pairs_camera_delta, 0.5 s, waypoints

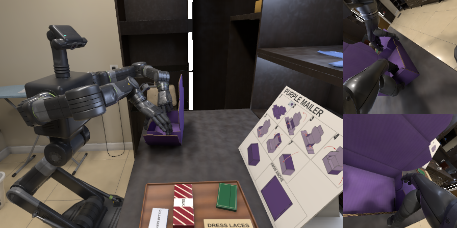R -59 67 936, 14 93 33, 86 5 -51, 96, tips 15 -17 120, 21 111 121, 4 112 122, -13 112 119, -28 110 98. L -27 16 1124, 26 92 30, 10 -34 94, 5, tips 15 -37 123, 23 -58 124, 7 -58 123, -10 -44 55, -22 -42 51. Base. Camera 484, -4 -92 -39

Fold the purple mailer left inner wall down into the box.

R: position x=+1 y=+1 z=+0 rotation rx=+0.1 ry=+0.0 rz=+0.3 thumb thumb_x=+0 thumb_y=+0 thumb_z=+0 index index_x=-1 index_y=-1 index_z=+1 middle middle_x=+0 middle_y=+0 middle_z=+0 ring ring_x=+0 ring_y=+0 ring_z=+0 little little_x=+0 little_y=+0 little_z=+0 | L: position x=+0 y=+1 z=+2 rotation rx=+1.0 ry=-0.5 rz=+1.3 grip=-5 thumb thumb_x=+1 thumb_y=-9 thumb_z=-3 index index_x=+0 index_y=+2 index_z=-1 middle middle_x=-1 middle_y=+2 middle_z=+0 ring ring_x=+0 ring_y=+0 ring_z=+1 little little_x=+1 little_y=+0 little_z=+1 | base forward=+0 left=+0 turn_left=+0.0
